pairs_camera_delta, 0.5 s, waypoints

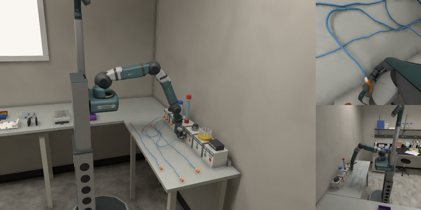R 198 251 1865, 60 79 -11, -43 43 79, 1, tips 21 35 106, 19 57 107, 6 45 62. Camera 897, 4 -94 -34

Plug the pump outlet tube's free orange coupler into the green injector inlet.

position x=+10 y=-3 z=+0 rotation rx=+0.0 ry=-0.9 rz=-2.4 grip=-1 thumb thumb_x=+1 thumb_y=+24 thumb_z=-17 index index_x=+6 index_y=-23 index_z=-18 middle middle_x=+0 middle_y=+0 middle_z=+0
